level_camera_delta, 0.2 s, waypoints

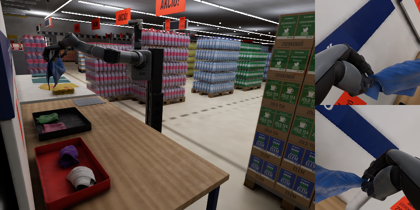R -883 106 1717, -34 88 -32, -65 -47 -60, 0, tips 18 43 122, 24 57 124, 6 56 124, -13 52 121. L -752 107 1328, -34 94 -2, 94 34 4, 0, tips 17 -42 121, 25 -59 124, 6 -57 124, -13 -54 121. Base. Camera 537, 1 29 96, 100 -4 0

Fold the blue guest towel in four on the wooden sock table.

R500500500500500500500t501509497i499492497m500498499r500500500 L500500500t501493497i499507498m500503499r500500500 B500500500
